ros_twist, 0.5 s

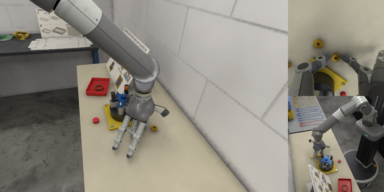R 626 -64 24, -2 -1 -100, -93 -36 2, 38, tips 0 -32 176, 30 124 157, 0 29 178, -30 124 157. Camera 337 -386 523, 54 59 -60, 77 -64 7

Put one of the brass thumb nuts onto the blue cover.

twist: {linear: {x: -0.001, y: 0.000, z: -0.002}, angular: {x: 0.00, y: 0.00, z: 0.00}}
gripper: {position: 0.029}
thumb: {thumb_x: 0.000, thumb_y: 0.008, thumb_z: 0.000}
index: {index_x: 0.000, index_y: 0.000, index_z: 0.000}
middle: {middle_x: 0.000, middle_y: -0.011, middle_z: 0.000}
ring: {ring_x: 0.000, ring_y: 0.000, ring_z: 0.000}
